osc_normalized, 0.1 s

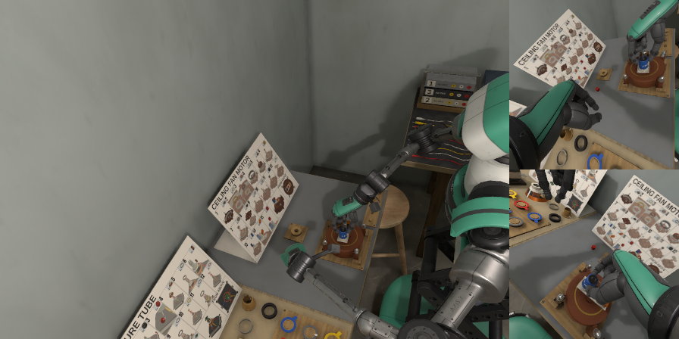R 403 44 123, -6 20 -98, 95 30 0, 11, tips 15 30 124, 15 66 125, 7 45 63, -10 42 56, -22 42 51. L 472 249 177, -14 -12 -98, -67 74 0, 0, tips 15 -37 124, 16 -57 125, 6 -44 74, -10 -40 66, -21 -39 60. Base. Camera 238 836 1235, 37 -62 -70, -91 -39 -13

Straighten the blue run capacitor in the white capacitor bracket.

[0.004, -0.001, 0.000, 0.000, 0.000, -0.022, 1.00, 0.000, 0.000, 0.000, 0.000, 0.000, 0.000, 0.000, 0.000, 0.000, 0.000, 0.000, 0.000, 0.000, 0.000, 0.000, 0.000, 0.000, 0.000, 0.000, 0.000, 0.000, 0.99, 0.000, 0.000, 0.000, 0.000, 0.000, 0.000, 0.000, 0.000, 0.000, 0.000, 0.000, 0.000, 0.000, 0.000, 0.000, 0.000, 0.000, 0.000]
